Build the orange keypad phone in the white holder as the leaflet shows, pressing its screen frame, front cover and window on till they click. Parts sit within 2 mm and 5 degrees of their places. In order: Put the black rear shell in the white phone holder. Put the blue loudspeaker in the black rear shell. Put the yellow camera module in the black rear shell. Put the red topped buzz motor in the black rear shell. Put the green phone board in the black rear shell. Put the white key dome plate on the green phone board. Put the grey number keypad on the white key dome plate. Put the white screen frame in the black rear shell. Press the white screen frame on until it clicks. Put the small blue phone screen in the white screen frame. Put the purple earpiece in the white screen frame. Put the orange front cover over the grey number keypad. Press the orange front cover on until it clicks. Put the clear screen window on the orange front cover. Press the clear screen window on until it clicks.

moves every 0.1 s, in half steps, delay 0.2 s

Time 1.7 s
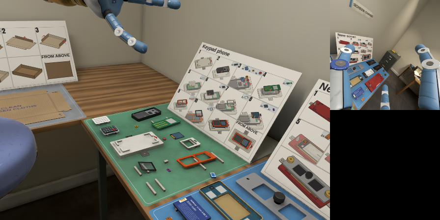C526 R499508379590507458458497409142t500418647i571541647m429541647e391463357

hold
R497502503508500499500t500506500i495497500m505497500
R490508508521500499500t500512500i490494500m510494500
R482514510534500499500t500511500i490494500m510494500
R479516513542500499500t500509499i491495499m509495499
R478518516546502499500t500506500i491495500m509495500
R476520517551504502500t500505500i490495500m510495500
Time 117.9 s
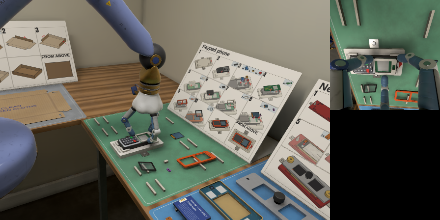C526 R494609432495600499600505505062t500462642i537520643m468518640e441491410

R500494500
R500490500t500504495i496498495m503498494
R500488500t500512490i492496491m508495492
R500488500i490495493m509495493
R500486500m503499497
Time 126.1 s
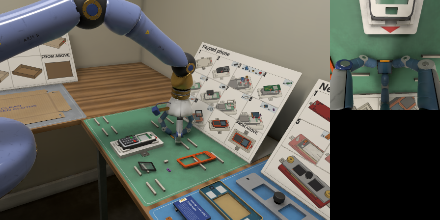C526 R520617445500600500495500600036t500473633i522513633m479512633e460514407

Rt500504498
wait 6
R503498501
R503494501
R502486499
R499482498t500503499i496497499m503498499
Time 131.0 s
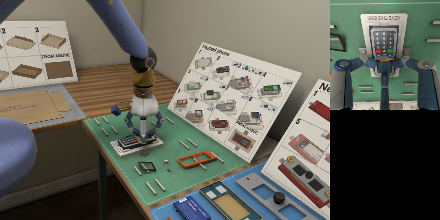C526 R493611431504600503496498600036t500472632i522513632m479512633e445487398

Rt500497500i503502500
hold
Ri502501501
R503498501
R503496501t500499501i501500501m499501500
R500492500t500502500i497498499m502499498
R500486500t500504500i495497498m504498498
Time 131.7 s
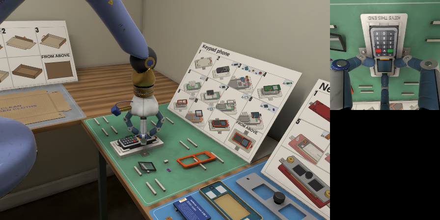C526 R494610431504600503496497600043t500468632i526515633m476513633e445487398

R500480500t500502500i499500500m498501500
R500478500t500501500i502501501m497502501
R500478500
R500478500
R500480500
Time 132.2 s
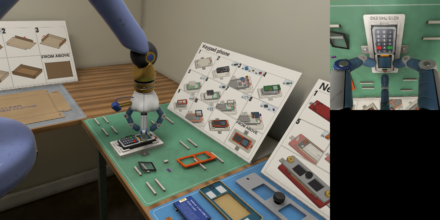C526 R494606431504600503496497600041t500470633i524514632m476514632e443485397

R500488500
hold
hold
R512500479498498501500t500504500i497499500m502499500
R525500456498496501500t500509500i493496500m507496500
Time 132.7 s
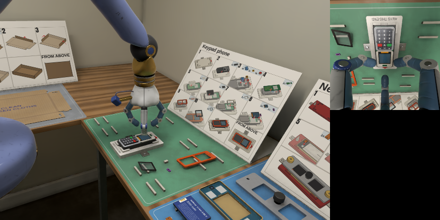C526 R494603431504600503496497600043t500470632i526514633m475515632e441484396

R536500437499494503500t500512500i489494500m510494500
R543500428499492503500t500500499i498499499m502499499
R549502420499492503500t500501498i496498497m504498497e524510466
R550504416497492503500t500501500i497498500m503498500
R546510423497492503500t500502501i497498501m503498501
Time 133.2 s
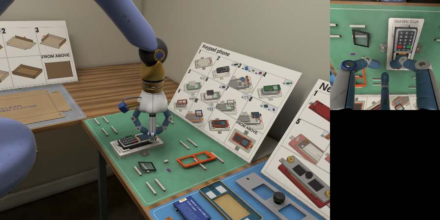C526 R502603417503600502491499600027t500478632i518510632m481511632e447485388

R540516431499492503500t500503501i497499501m502498501
R529526450498494501500t500500501i499500500m501500500
R519530468498494501500t500503499i497498498m503498498
R510520486t500499500i500499500m500501500
Rt500502499i497498499m502499499
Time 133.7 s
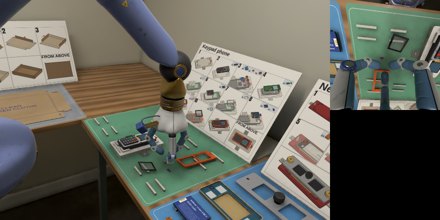C526 R512607399500600500484500599020t500481633i515509632m484509632e454491381

Rt500502500i501501501m500500501
Rt500502500i499500500m501499500
R500502500t500503499i496498498m504497498
R499506503t500500501i501500501m500500501
R499510503m499501501
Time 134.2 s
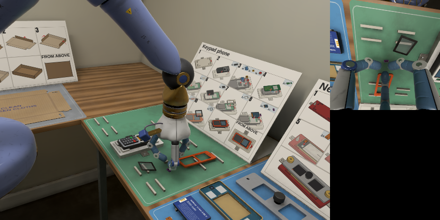C526 R513609398500600500483500598016t500483632i514508632m486508632e455492381

R499510503t500499501
R498512501
R496512501
R499512503
R499512503
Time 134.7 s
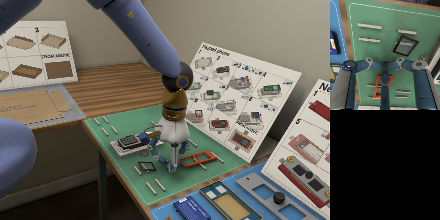C526 R513612398500600500483500598017t500483633i514508633m486508632e456493381

R498512501
R500512500
R500512500
R500512500
R500510500
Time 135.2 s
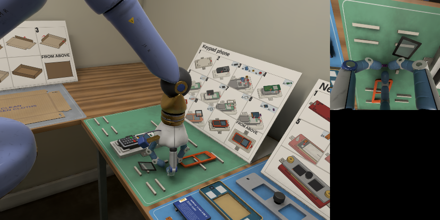C526 R512615399500600500483500598017t500483633i514508633m486508632e457495382

R500506500
hold
hold
Rt500503500i497499500m502499500
Rt500505500i495498500m504498500
Rt500505500
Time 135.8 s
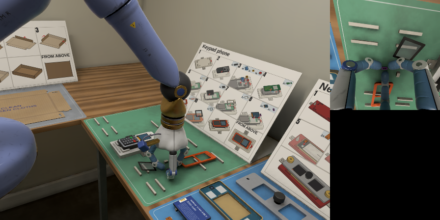C526 R512617399500600500483500598017t500483633i514508633m486508632e458496382

Rt500505500i496497500m504497500
Rt500505500i496497500m504497500
Rt500505500i496497500m504497500
Rt500500499i499499499m501500499
Rt500502497i496498496m504498496
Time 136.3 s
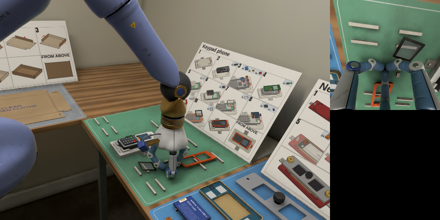C526 R512617399500600500483500598005t500490633i509505633m490506633e458496382

hold
Rm503498498
hold
R500496500
R500492500
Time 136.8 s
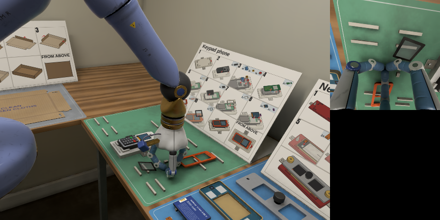C526 R512617399500600500483500598005t500489633i509505633m490506632e458496382

R500486500
R500482500
R500480500
R500480500
R500478500
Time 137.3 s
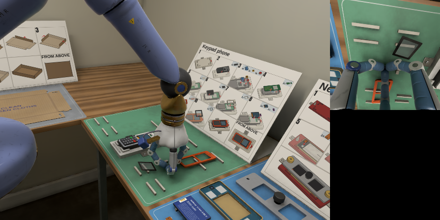C526 R512615399500600500483500599005t500489633i509505633m490505632e457494382

R500480500
R500488500
hold
hold
hold
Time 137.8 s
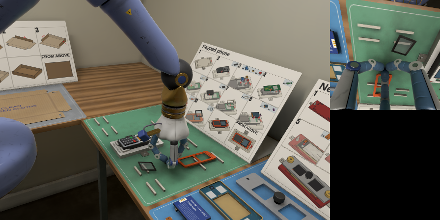C526 R512610399500600500483500599005t500489633i509505633m490505632e455492381

R490482520500502500500
R479464545500504500500
R469464570500508500500
R463476589500510500500
R457490599500510500500
